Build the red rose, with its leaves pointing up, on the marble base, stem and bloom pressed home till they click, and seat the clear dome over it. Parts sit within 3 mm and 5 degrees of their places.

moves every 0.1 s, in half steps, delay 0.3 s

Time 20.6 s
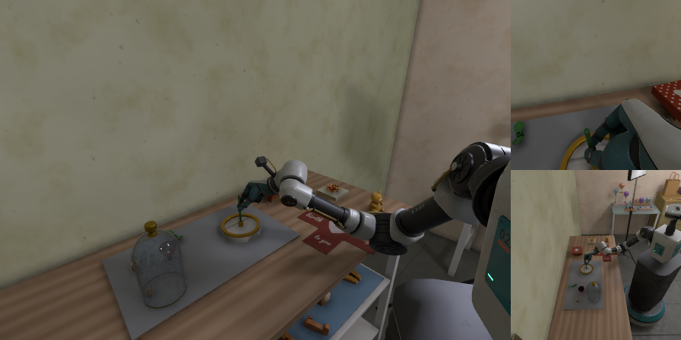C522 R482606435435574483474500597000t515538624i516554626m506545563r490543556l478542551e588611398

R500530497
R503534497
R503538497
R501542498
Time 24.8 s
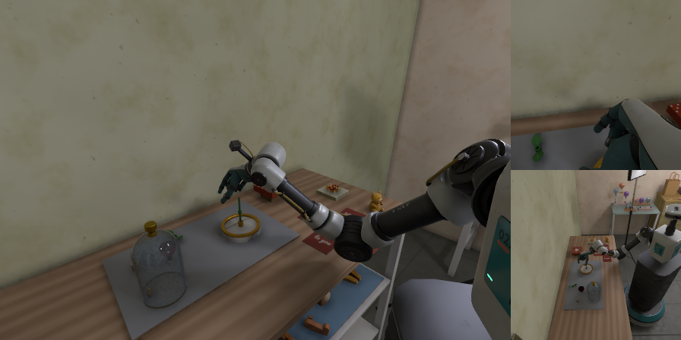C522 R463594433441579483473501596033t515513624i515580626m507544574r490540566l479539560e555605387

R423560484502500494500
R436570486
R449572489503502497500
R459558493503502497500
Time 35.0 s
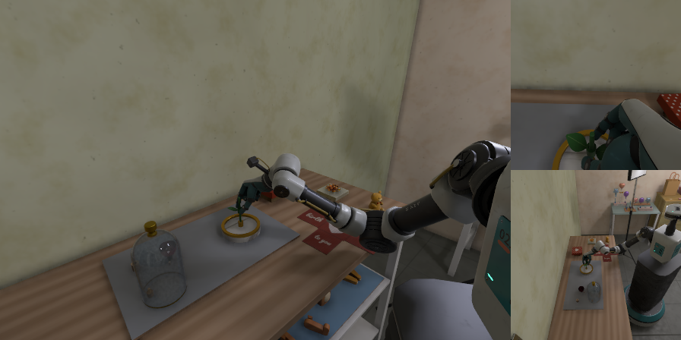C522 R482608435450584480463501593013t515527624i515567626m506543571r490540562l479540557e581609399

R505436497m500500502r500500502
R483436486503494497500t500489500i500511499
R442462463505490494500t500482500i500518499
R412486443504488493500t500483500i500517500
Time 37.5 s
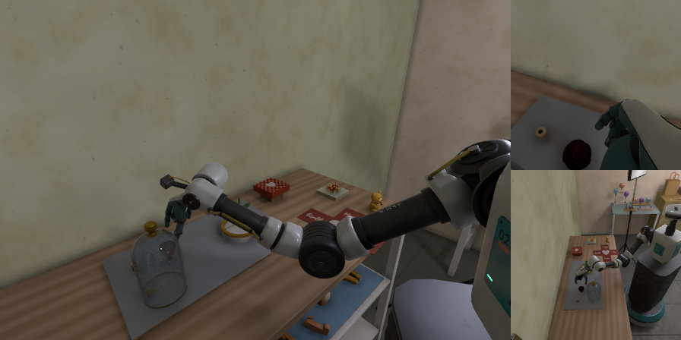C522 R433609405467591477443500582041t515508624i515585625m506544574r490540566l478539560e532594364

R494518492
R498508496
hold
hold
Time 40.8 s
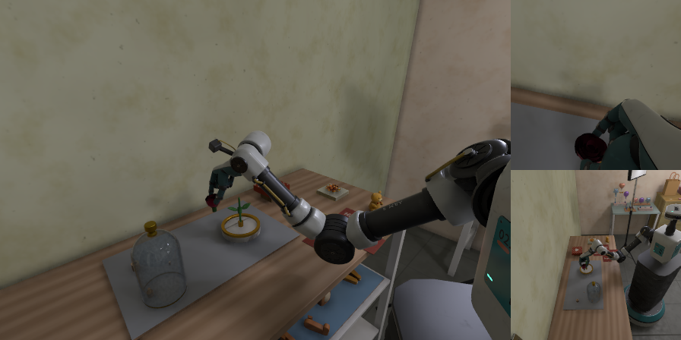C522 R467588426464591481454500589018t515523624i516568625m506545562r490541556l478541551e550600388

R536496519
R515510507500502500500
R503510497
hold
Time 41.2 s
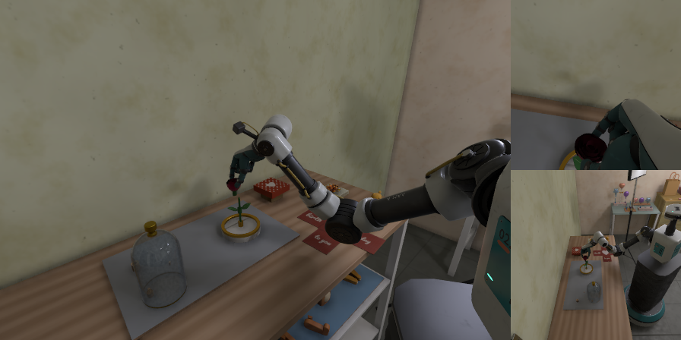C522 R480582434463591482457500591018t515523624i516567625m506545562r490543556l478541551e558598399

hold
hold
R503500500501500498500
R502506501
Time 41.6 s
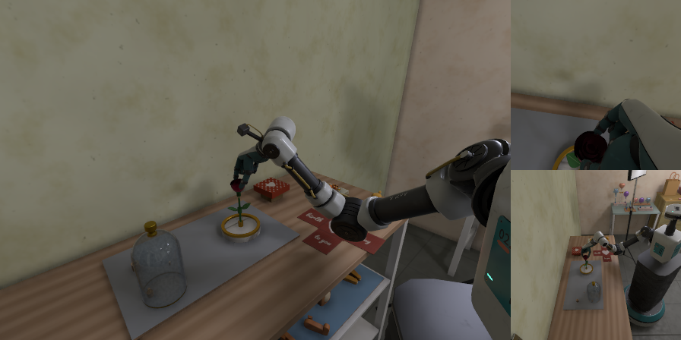C522 R482584435463591482458500591020t515522624i516569625m506545562r490543556l478541551e562599400

R500510500503500500500
R501512498
R501510496
R503508497
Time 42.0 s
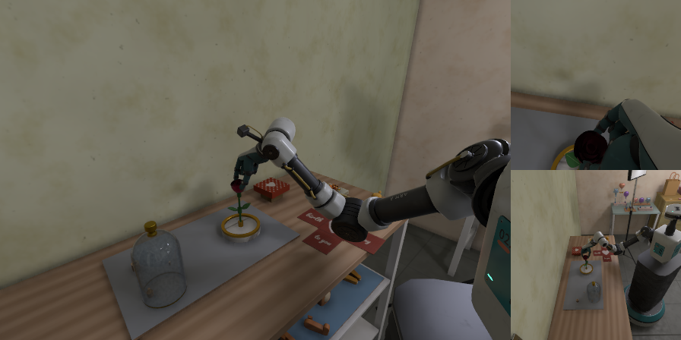C522 R482586436463592483458500591022t515521624i516570625m506545562r490543556l478541551e562600400

R501504498
R501500498
hold
hold
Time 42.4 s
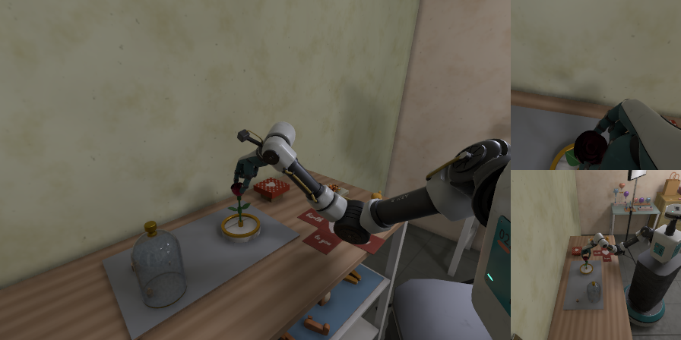C522 R482588436463592484458499591023t515519624i515571625m506545562r490543556l478541551e564601400

R501506496t502529493i503473492m500500501r500500501
R501516496t504541485i506462484
R501524498t505543484i507460483
R501532498t504543484
R501542498i508459483r500500499
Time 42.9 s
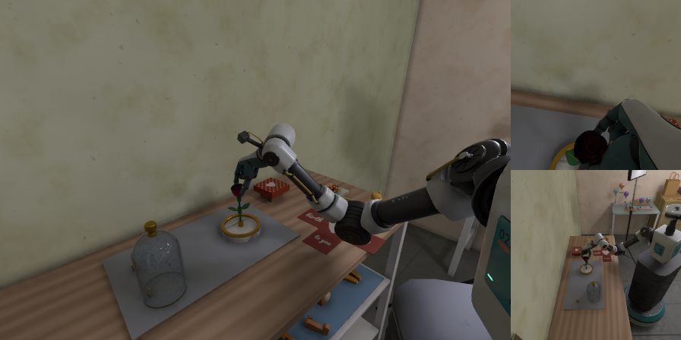C522 R482590435463591484458499591024t515519625i514571625m506545563r490543556l478541551e565602399

R501546498m500500499
R500546500
R496534499
hold
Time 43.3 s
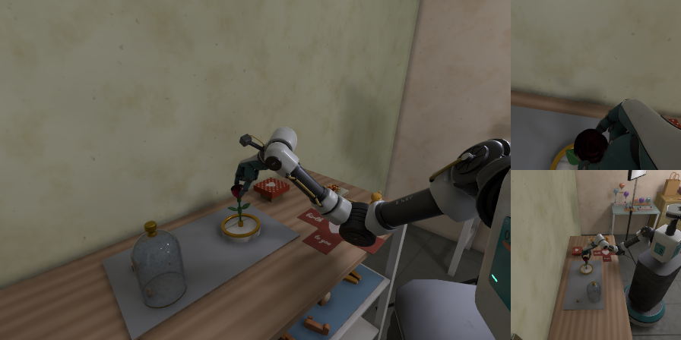C522 R483592435462591485458498591021t518522624i514571625m506545563r490543556l478541551e568603399

Ri506470486
hold
Rt500519495i503484495
Rt500500499i500499500
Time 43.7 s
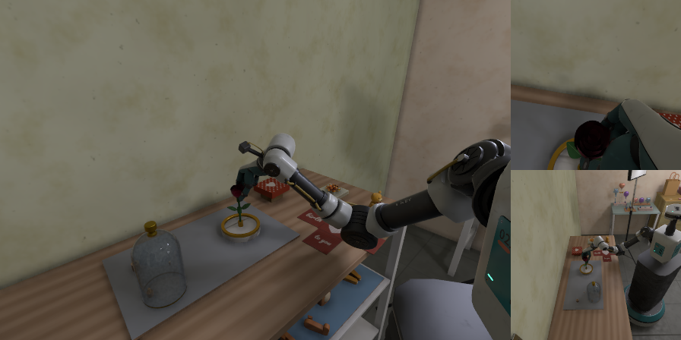C522 R482596436463591484458499591012t518527623i515563624m506545562r490543556l478541551e568605398

Rt500498500i500502500
Rt500496500i500503500
Rt499491501i500511501m500500502r500499502l500499502
Rt498491501i500511501m500500505r500500504l500499504
Rt498494501i500509501m500499511r500499503l500499503
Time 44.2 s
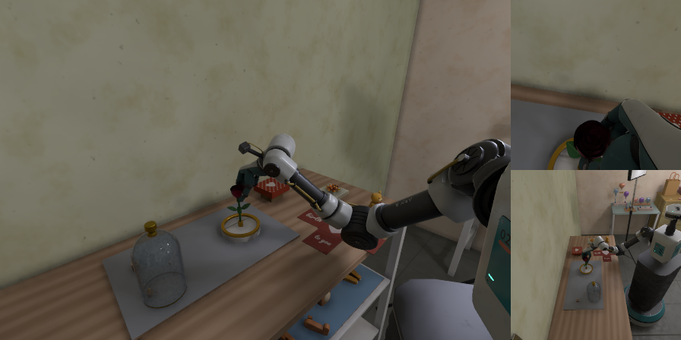C522 R482597436463592484458499591016t518524623i515565624m506545562r490543556l478541551e568605398

Rt498498500i500504500m500499509r500498506l501499505
Ri500502500m500498510r500498505l501499504
Rt499500500m499501508r500500503l501499504
R501492498i500501500m499501508r500500502
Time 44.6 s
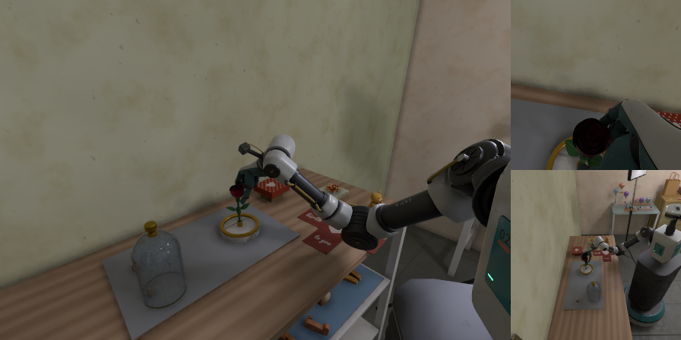C522 R482597435463592484458499591030t516515624i515577625m506544571r490542560l478540555e568605398

R501486498r500500502
R500476497m500501504l500500501
R500466497m500501503
R500462497
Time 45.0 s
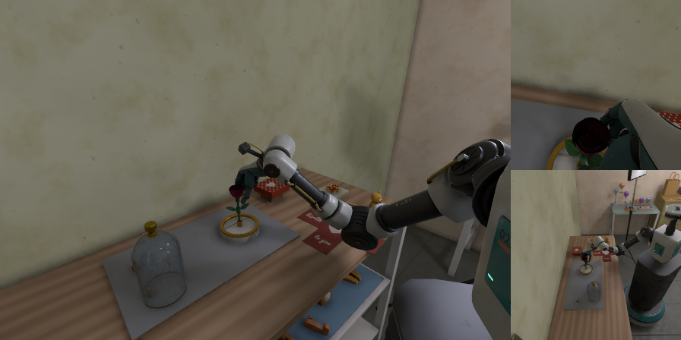C522 R482596435463592484458499591031t516515624i515578625m506544579r490541565l479539559e568605398

R501468498m501500500
R501480498m500499497
Rm500499496
Rm500499494
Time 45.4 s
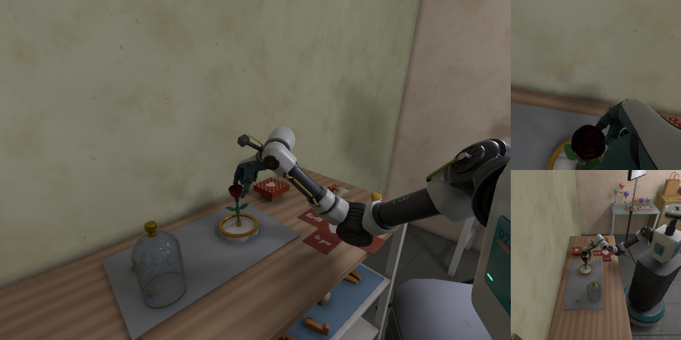C522 R482590435463592484458499591031t515515624i515578625m506545582r490541566l479539560e565602399

Rm500499498
Rt500505500i500495500m500500497
hold
Rt500505500
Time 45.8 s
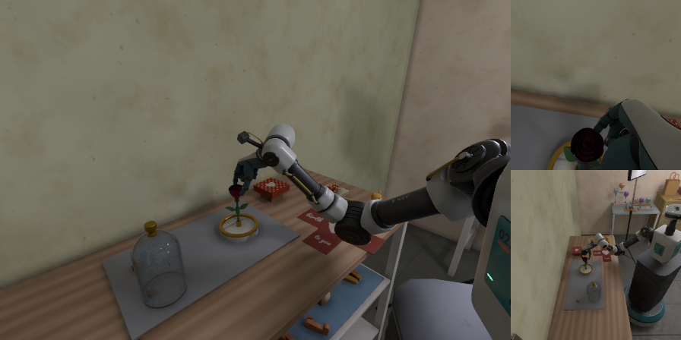C522 R482589436463592484458499591030t515515624i515578625m506543577r490541566l479539560e564602400

Rt499500500i499500500
Rt500507499i501493499m500500498l500500499
Rt501514497i502485497m500500497r500500497l501500497
Rt501520496i502479496m500500497
Rm500500497r500500497
Rt502520496i502480496m500500497r500500497l501501497
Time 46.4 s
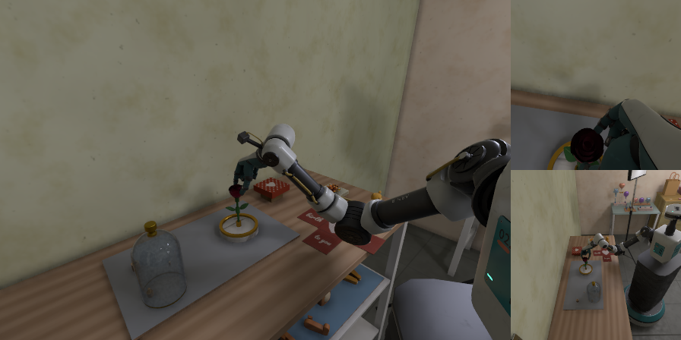C522 R482589436463592484458499591024t515520624i516575625m506544573r490541565l479539559e564602399

R501494496t502516497i502483497m500500497
R501492496t501510498i501489498m500500497r500500497
R501490496t501507499i501491499m500500497r500500497l500500498
Rt501509498i501490498m500500497l500500498
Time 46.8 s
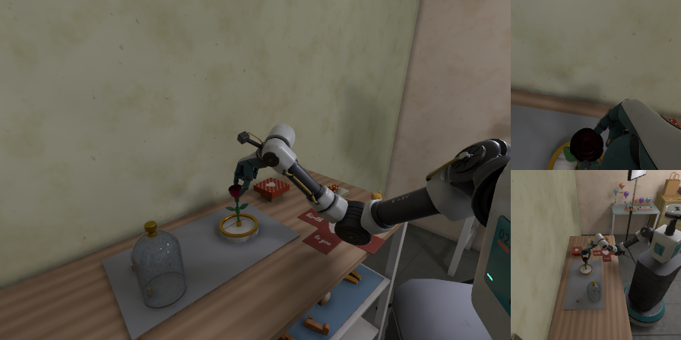C522 R482589436463592484458499591023t515521624i515574625m506544570r490541562l479539556e564602399

Rt502512498i502488498m500500497r500501497l500500498
Rt502514497i502485497m500500497l500501498
Rt502516497i502484497
Rt502518496i502482496m500501498r499501499
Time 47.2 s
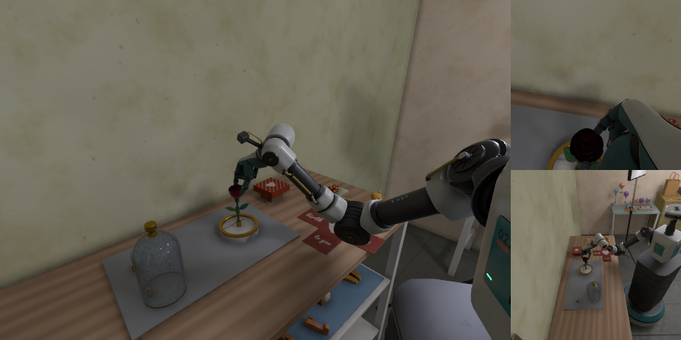C522 R482589435463592484458500591024t515520624i515574625m506544566r490541558l479540553e564602399

Rt503520495i503480495l500501499
R501488498r499501499
R501486498t502521495i503479495r500501499
hold
hold
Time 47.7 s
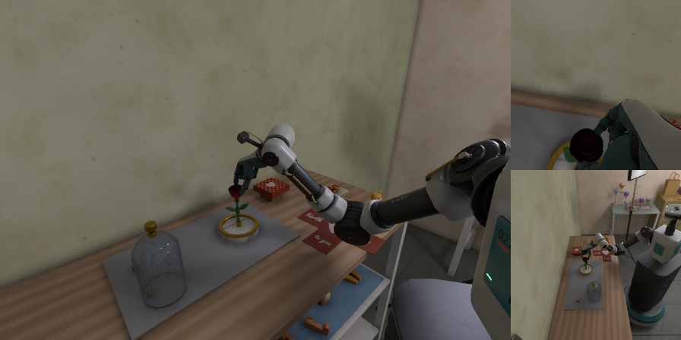C522 R482589435463592484458500591023t515521624i515574625m506545563r490542556l478541551e564601399

hold
hold
hold
R503494497
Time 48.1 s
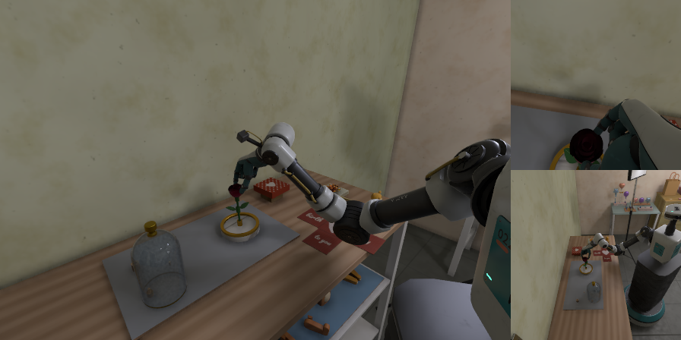C522 R482588436463592484458500591023t514521624i515573625m506545563r490543556l478542551e563601399

R503498497
R503502497
R503502497t503516497i502484497
R503500497t501505499i501495499
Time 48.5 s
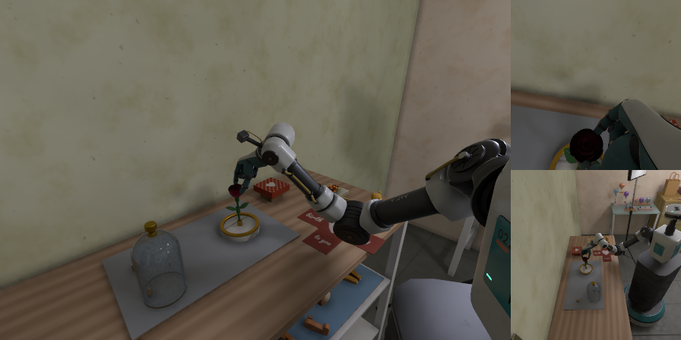C522 R482589436463592484458499591023t514521624i515573625m506545563r490543556l478542551e564601399

Rt500499500i500501500
Rt499497500i500503500
Rt500495500i500504500
Rt500491500i500507500m500499505r500500503l500499504
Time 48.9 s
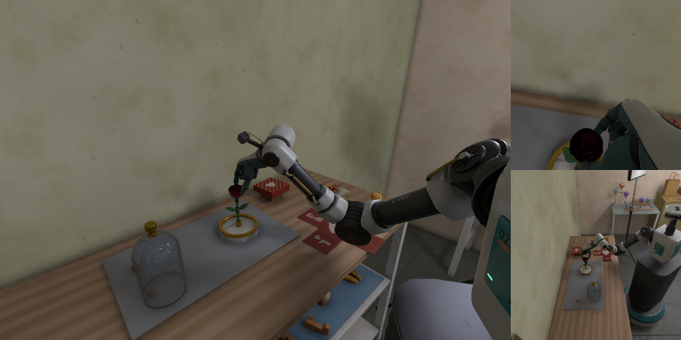C522 R482589435463591484458499591025t514520624i515575625m506545563r490543556l478542551e564602399

Rt501494500i500505500m500498507r500499504l500499503
Rm500499509r500498507l501498506
R501494498m500500506r500499504l500499503
R504486498m500501504r500500504
R507472498t500506500i500495500m500500503r500499504l500500504
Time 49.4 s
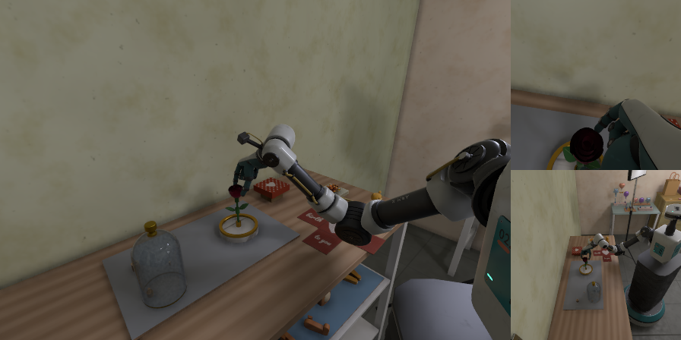C522 R482590436463592484458499591035t514512624i515582625m506543568r490542559l478541554e564602399

R507448495497498503500t500505500
R500430487495494506500t500505500i500495500m500500501
R482430462493488512500i501497500l501500500
R459444436490486515500t501508499i501491499m500500498r500501498l501500498
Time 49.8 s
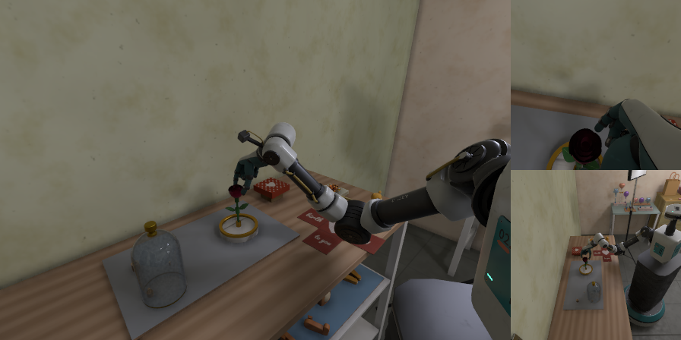C522 R482587436463591483458500591032t515514624i515579625m506543574r490540565l478539558e563600401

R442466416489484517500t500502500i500496500m500501500r500501500l501500500
R437486410490486515500t501510499i501490499m500500498r500500498l500500499
R435498406490486515500t500497500i500504500m500500501r500500501l500500501
R437498407490486515500
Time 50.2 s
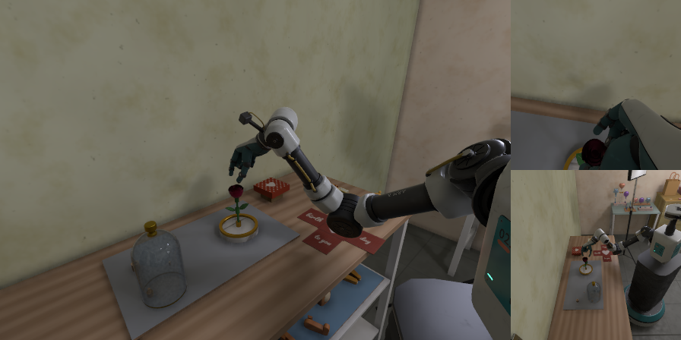C522 R477574427457587475451501587022t515520624i515572625m506543573r490540565l479539559e554597397

R437496407490486515500t499494501
R435496408490486515500
R435494408489486517500
R439492411488484518500
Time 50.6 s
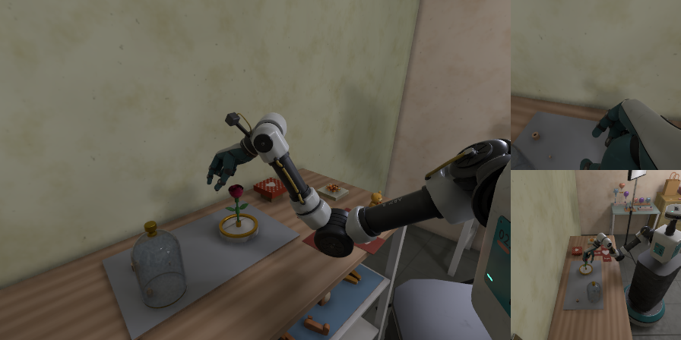C522 R463574407451580464442501582024t515520624i516574625m506543574r490540566l479539559e543600380

R448492421489486517500
R455492435489488514500
R470492455492490509500
R482494472495494506500
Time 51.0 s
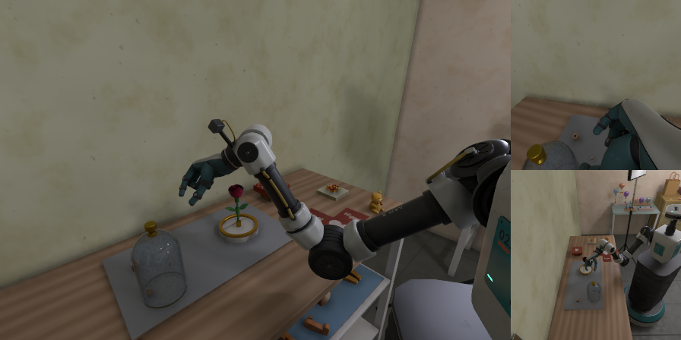C522 R451573391448572454435501576026t515518625i515575625m506543574r490540566l479539560e538600368

R493494486
R499496494
R503496497502500501500
hold
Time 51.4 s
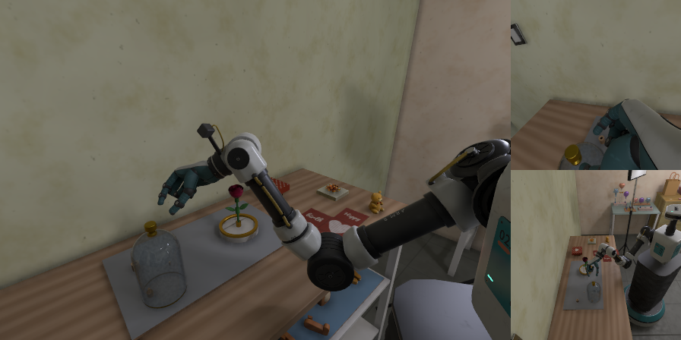C522 R444572380446565446430500571026t515518625i515575625m506543574r490540566l479539560e536599361

hold
R498502493
R492508488
R484518479
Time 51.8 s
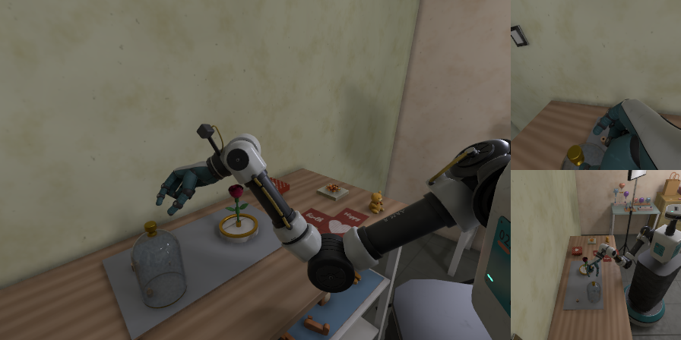C522 R444572380446565446430499571026t515518625i515575625m506543574r490540566l479539560e536599361

R477526471499498502500
R476526473
R481522476500500500500
R487514481
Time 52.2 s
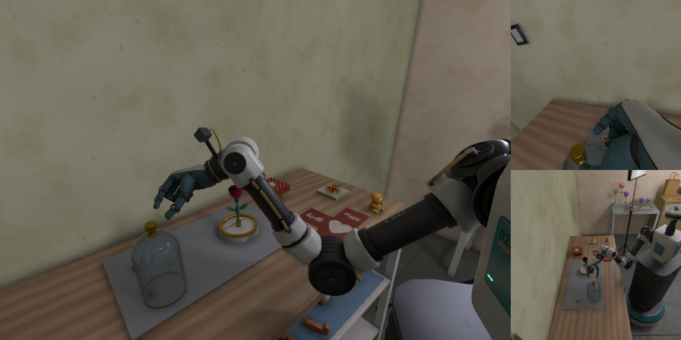C522 R441575378446565446429500571026t515518625i515575625m506543574r490540566l479539560e536600357

R491510485
R495504491
hold
hold
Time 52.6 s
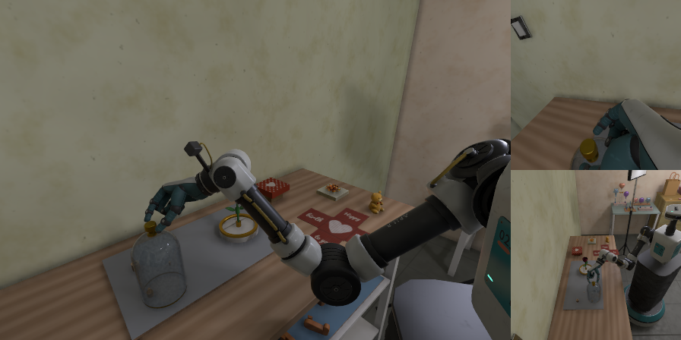C522 R437580373446564446429500571026t515518625i515575625m506543574r490540566l479539560e536600353

Rt500507500i499496501
R501496498
Ri500496500
Rt500506500i500493500
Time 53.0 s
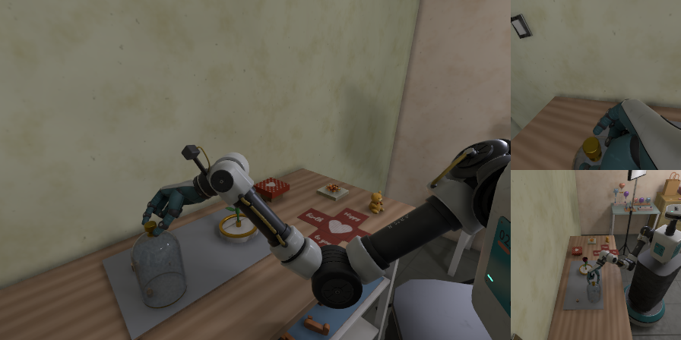C522 R436580373446564446429500571025t515519625i515575625m506543574r490540566l479539560e536600352

Rt500505500i500493500
Rt500505500i500494500
Rt500501500i500493500
Ri500495500
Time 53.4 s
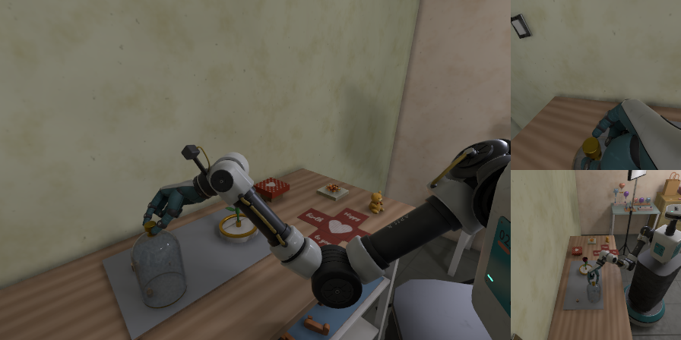C522 R436580373446564446429500571013t515527625i515568626m506543574r490540566l479539560e536600352

Rt500509497i501490497m500500499r500500499l500500499
Rt502519494i503483494m500500497r500500497l500500497
R503494497t503526491i504478491
R503482497m500500497r500500497
R503468497i504478492m500500497r500500497l501501498
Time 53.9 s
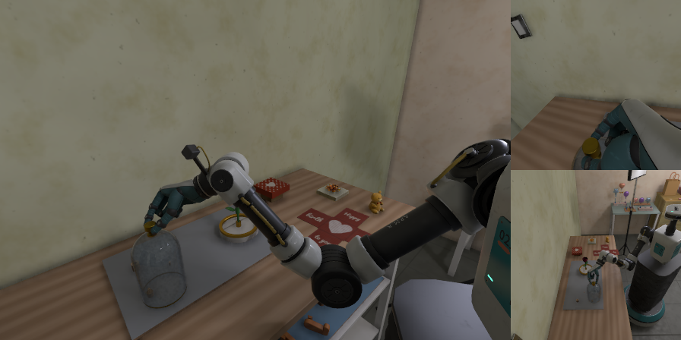C522 R436580373446564446429500571011t515528625i515564626m506543574r490540565l479540559e536600352

R503448497m500500497l501501498
R503432500m500500497r500500497l501501498
R504414501i502478491m500500497r500500497l500500498
R508404506
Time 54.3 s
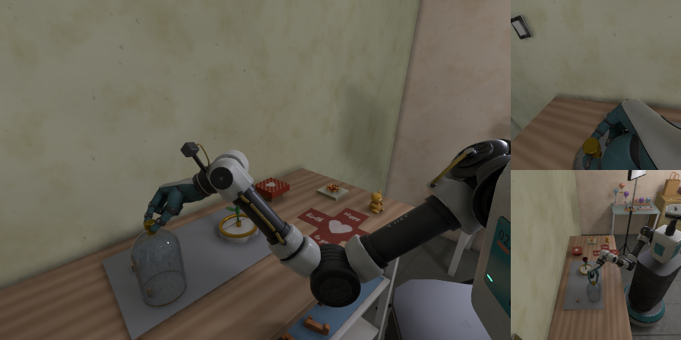C522 R436577373446564446429500571009t515529624i516563626m506544570r490540561l479540556e534598353

R514398514m500500497r500501497l500500498
R519398524500502500500
R529398537500504500500
R540400549500504500500t504524492m500501498r499501499l500501499
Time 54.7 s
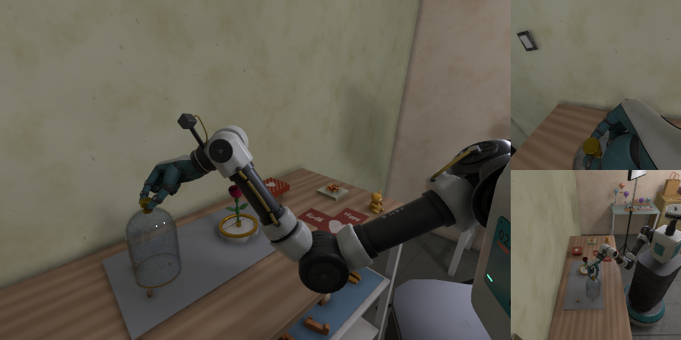C522 R437560374446564446429500571009t514529624i515564625m506544566r490540559l479540553e527588357

R550410562500504500500
R555424571500506500500
R560442578500506500500i504478492r500502499l500500499
R562458582500506500500
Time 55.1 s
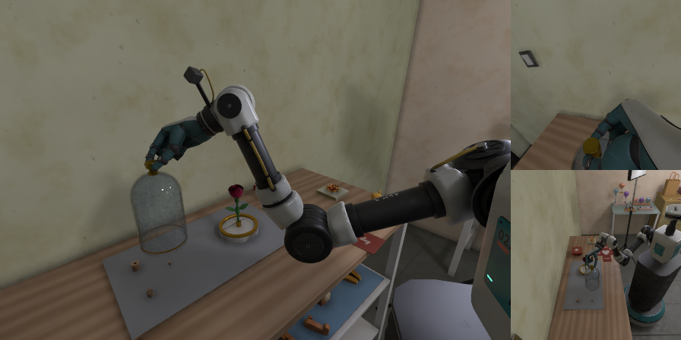C522 R443540383445564447431500572009t514529624i515563625m506544564r490542557l478541552e523577369

R564474583500506500500
R562488582500508500500
R563496580502508501500
R563496580502506501500
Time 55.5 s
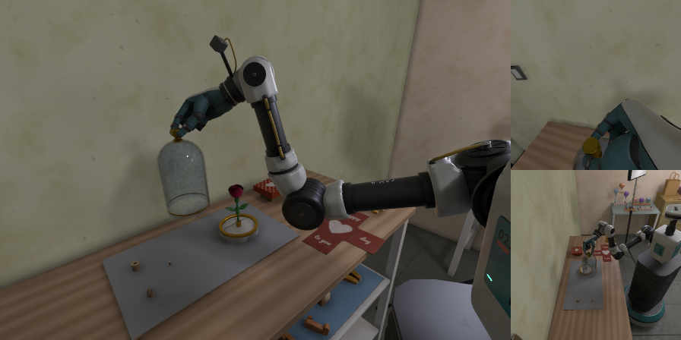C522 R455530400442564450434500575010t515529624i516564626m506545563r490543556l478541551e529572387

R562494579500506500500
R557494575500506500500
R550494565500506500500
R544496554500506500500
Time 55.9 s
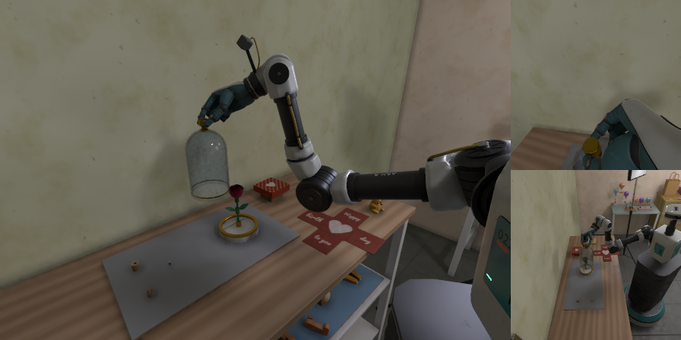C522 R468530418440564453438500579010t515529624i516564626m506545563r490543556l478541551e544573406

R535502542
R524510530
R516524518500502500500t505524492
R511538509
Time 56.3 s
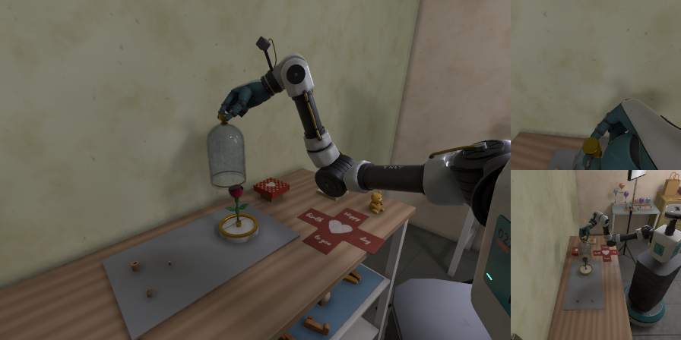C522 R477530431438564455442500581010t515529624i516564626m506545563r490543556l478541551e558571417

R506550502
R503554500
R503554497
R501544496
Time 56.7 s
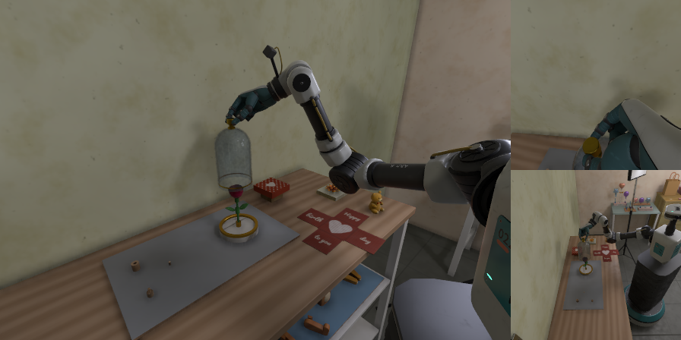C522 R480537435438565456442500582010t516529624i516564626m506545563r490543556l478541551e570574422

R501530496
R501518498
hold
R503498497
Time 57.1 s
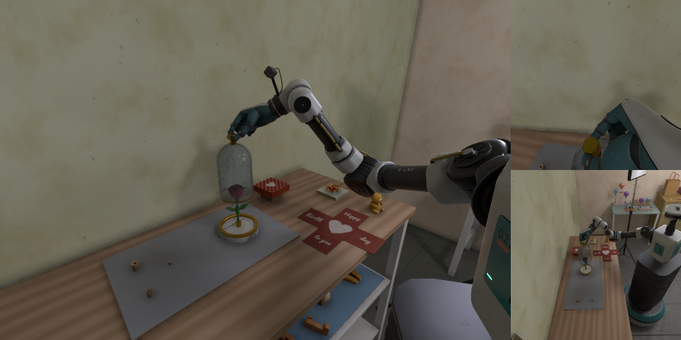C522 R480548435438564456442500582010t516529624i516564626m506545563r490543556l478541551e580578423

hold
hold
hold
R501500498502500501500
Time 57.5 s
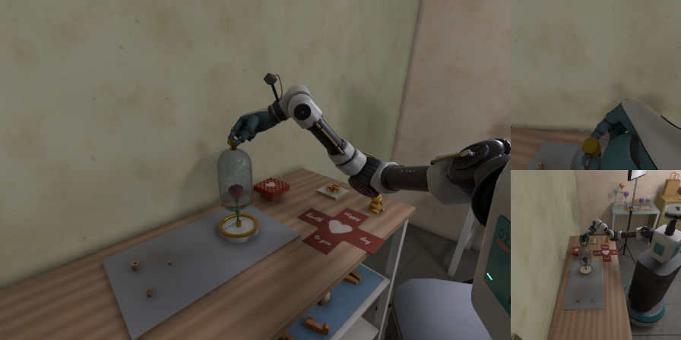C522 R480551435438564456442500582010t516529624i516564626m506545563r490543556l478541551e581578423

R501508498
R501516498502500501500
R503522497
R501532498
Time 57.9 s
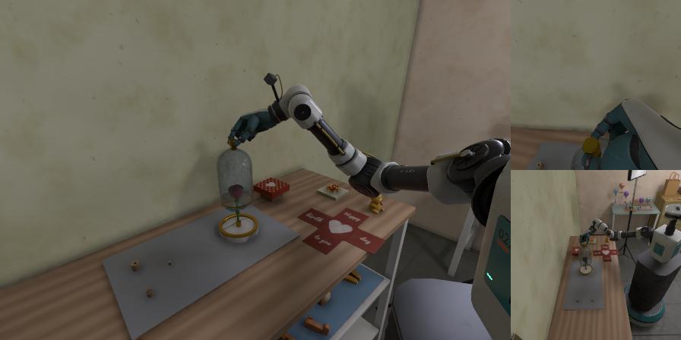C522 R480551435437564456442500582010t516529624i516564626m506545563r490543556l478541551e582578423

R500542500498500499500
R499548502495500496500
R497546503493500496500
R497542503493500496500
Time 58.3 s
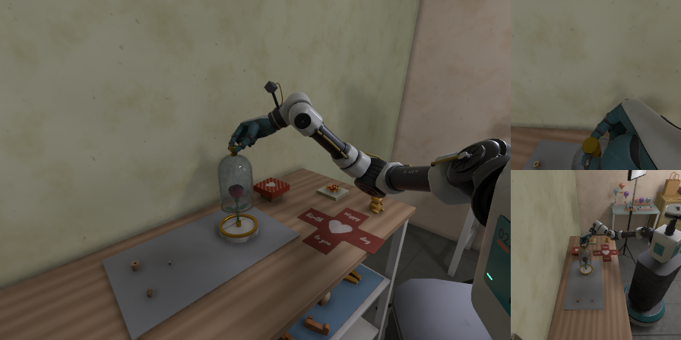C522 R480558436437564456442499582009t516529624i516564626m506545563r490543556l478541551e588580424

R497532503495500496500
R497524503495500496500
R499516502497500497500
R500510500
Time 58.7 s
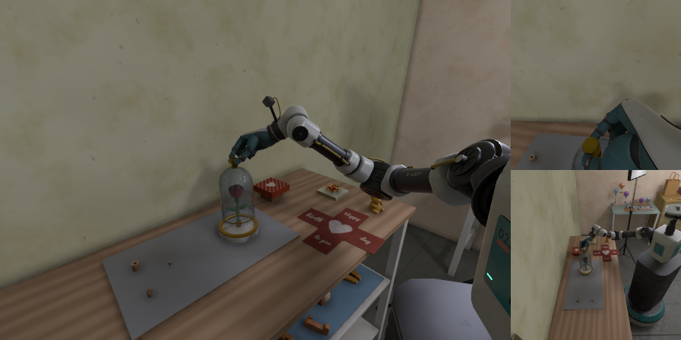C522 R480568437439564453442505582009t516529624i516564626m506545563r490543556l478541551e590582423

R501506498
R497502503
R494498508
R492494509
